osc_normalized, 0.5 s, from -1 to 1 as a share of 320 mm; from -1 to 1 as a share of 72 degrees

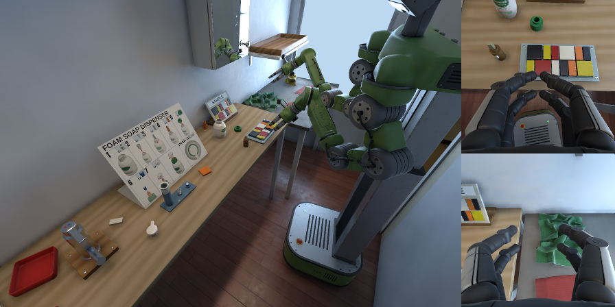R 566 -509 206, 76 -11 -64, -14 -99 0, 67, tips 18 -41 147, 18 42 147, -18 42 147, -18 -41 147. L 439 -61 107, 58 -11 -80, -17 -98 0, 4, tips 18 10 147, 18 -10 147, -18 -10 147, -18 10 147. Base. Camera 253 918 712, 32 -70 -63, -91 -40 -2

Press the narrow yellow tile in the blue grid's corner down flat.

[0.000, 0.000, 0.000, 0.000, 0.000, 0.000, -0.07, 0.000, 0.000, 0.000, 0.000, 0.000, 0.000, 0.000, 0.000, 0.000, 0.000, 0.000, 0.000, 0.049, 0.014, -0.063, 0.000, 0.000, 0.000, 0.95, 0.000, 0.000, 0.000, 0.000, 0.000, 0.000, 0.000, 0.000, 0.000, 0.000, 0.000, 0.000, 0.000, 0.000, 0.000]
